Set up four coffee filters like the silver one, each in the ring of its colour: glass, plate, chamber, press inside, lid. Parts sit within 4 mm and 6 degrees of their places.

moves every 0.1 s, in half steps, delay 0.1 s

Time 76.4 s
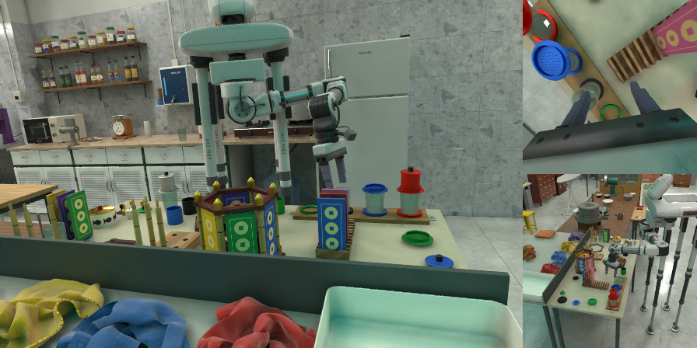C514 R545577500514598489436501423071e570509588

R387510494502500504500
R385510498502500504500
R386508500503500506500
R386508504504502506500e489514419
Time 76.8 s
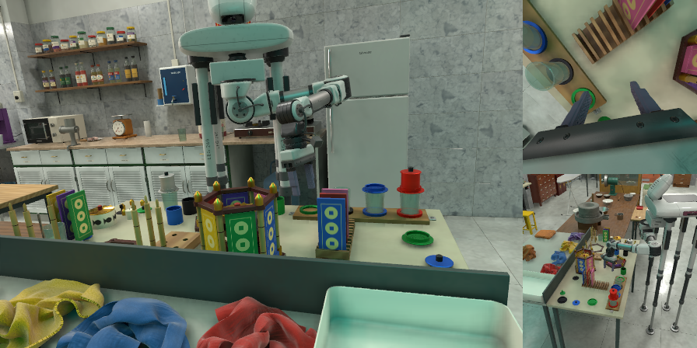C514 R521580499512599491436501423071e569509573

R386510508
R385510512502500504500
R387508516502500504500
R387508518502500504500
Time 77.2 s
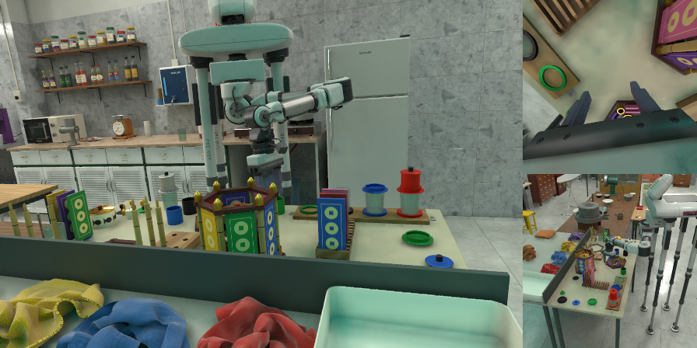C514 R499581501509599493436500423071e566511559

R387510522502500504500
R388510526502500504500
R390508529503500506500e440522407
R390508533503500506500e434524409
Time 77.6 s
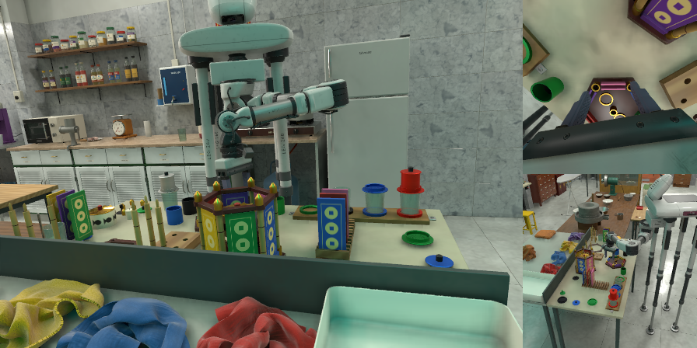C514 R475583505507600494436500423071e556513538

R391510535502500504500e424522408
R393510539504500504500
R393510541
R395510545502500504500
